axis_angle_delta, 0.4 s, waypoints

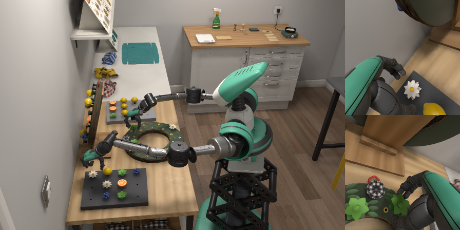R 652 39 105, 0 0 -100, 100 -4 0, 41, tips 15 18 124, 24 73 126, 6 74 125, -10 42 56, -22 42 51. L 723 409 96, 0 0 -100, -100 1 0, 62, tips 15 -8 124, 24 -85 125, 6 -85 125, -9 -41 66, -21 -40 59. Base. Camera 34 1542 1271, 21 -81 -56, -97 -26 2

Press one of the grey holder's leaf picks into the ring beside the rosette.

right position: -0.1 0.0 0.0; rotation: 0.97 0.10 0.21 0.1; gripper: 2.6; thumb: 0.0 1.2 -0.2; index: 0.0 -0.6 -0.1; middle: 0.0 -0.6 -0.1; ring: 0.0 0.0 0.0; little: 0.1 -0.1 0.0
left position: 1.4 0.4 -0.4; rotation: 0.10 -0.26 -0.96 1.4; thumb: 0.0 0.0 0.0; index: 0.0 0.0 0.0; middle: 0.0 0.0 0.0; ring: 0.0 0.0 0.0; little: 0.0 0.0 0.0
base: 0.0 0.0 0.0
